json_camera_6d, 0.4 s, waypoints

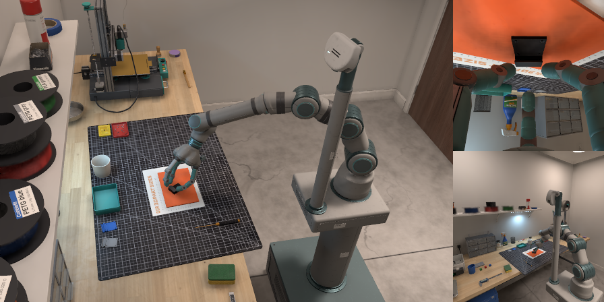R -225 136 1886, -49 86 12, 36 33 -87, 45, tips 0 -31 179, 28 16 179, -29 17 179. Camera 1379, 4 -76 -64
{"arm": {"position": [-0.225, 0.136, 1.886], "rotation": [0.793, 0.385, 0.473, 0.360, 0.331, -0.872], "gripper": 0.045, "thumb": [0.000, -0.031, 0.179], "index": [0.028, 0.016, 0.179], "middle": [-0.029, 0.017, 0.179]}}

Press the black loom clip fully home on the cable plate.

{"arm": {"position": [-0.224, 0.137, 1.888], "rotation": [0.793, 0.385, 0.473, 0.359, 0.331, -0.873], "gripper": 0.030, "thumb": [0.000, -0.022, 0.179], "index": [0.021, 0.012, 0.179], "middle": [-0.022, 0.013, 0.179]}}
